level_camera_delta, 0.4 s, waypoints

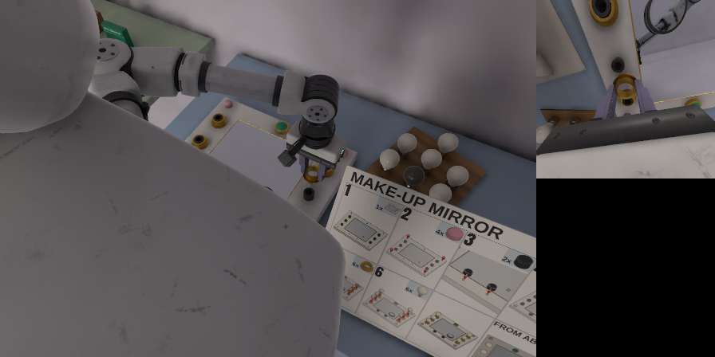R 61 694 474, 0 100 1, -85 -1 52, 33. Base. Camera 787, -5 83 55, 100 6 0

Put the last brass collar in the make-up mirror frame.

R496506486500499500467 B500500500
